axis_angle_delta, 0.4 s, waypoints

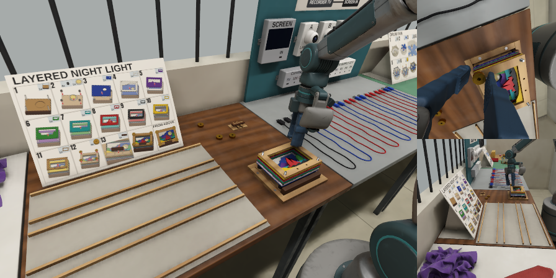R 438 -18 84, -14 6 -99, -93 33 15, 33. Base. Camera -65 399 503, 78 -21 -59, -22 -97 5

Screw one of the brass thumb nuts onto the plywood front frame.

position: 0.1 -1.3 0.0; rotation: 0.00 0.00 1.00 56.2
base: -0.1 0.0 0.0
